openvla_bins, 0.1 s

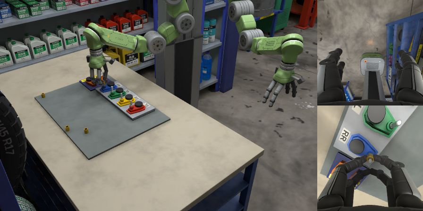R -291 -119 1542, 1 83 55, -27 54 -80, 8, tips 18 -12 146, 18 13 146, -18 4 142, -18 -5 142. L 544 -36 1390, 1 83 56, -86 30 -42, 126, tips 18 74 147, 18 -74 147, -18 -74 147, -18 74 147. Base. Camera 826, -1 -83 -55

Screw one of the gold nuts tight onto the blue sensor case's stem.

129 128 128 128 130 130 0 128 128 128 128 128 128 128 128 128 128 128 128 128 128 128 128 128 128 255 128 128 128 128 128 128 128 128 128 128 128 128 128 128 128
